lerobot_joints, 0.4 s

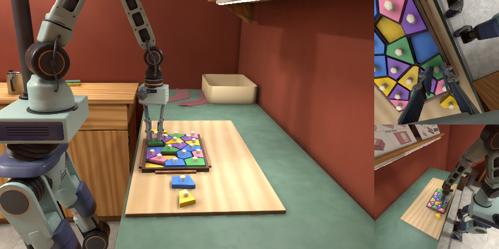R joints -32 24 -14 136 16 21 105, 340 106 55, 0 0 -100, -98 20 0, 23. Torso joints 418. Base. Camera 386 -1007 477, 6 94 -32, 100 -6 2
{"j1.pos": -31.7, "j2.pos": 23.7, "j3.pos": -14.1, "j4.pos": 136.4, "j5.pos": 16.0, "j6.pos": 21.3, "j7.pos": 105.0, "grip.pos": 17, "t1.pos": 417.7, "forward.pos": 0.0, "left.pos": 0.0, "turn_left.pos": 0.0}

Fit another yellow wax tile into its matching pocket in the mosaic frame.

{"j1.pos": -38.7, "j2.pos": 19.3, "j3.pos": -15.3, "j4.pos": 132.9, "j5.pos": 9.8, "j6.pos": 28.8, "j7.pos": 116.9, "grip.pos": 25, "t1.pos": 417.3, "forward.pos": 0.0, "left.pos": 0.0, "turn_left.pos": 0.0}
